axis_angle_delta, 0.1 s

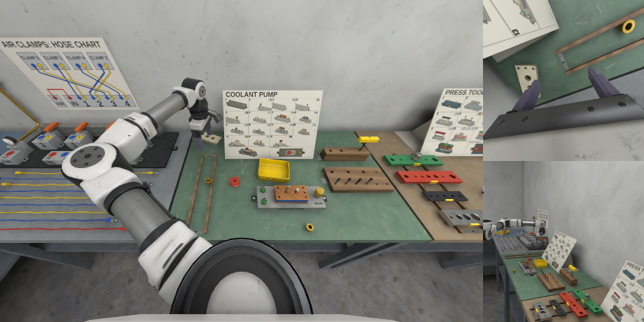R 791 160 102, -1 -1 -100, -98 20 1, 91. Base. Head 0 49. Camera 248 0 576, 66 0 -75, 0 -100 0

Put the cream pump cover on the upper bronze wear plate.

position: 5.8 1.0 -2.3; rotation: 0.07 -0.09 -0.99 6.5; gripper: 9.2
base: 0.0 0.0 0.0
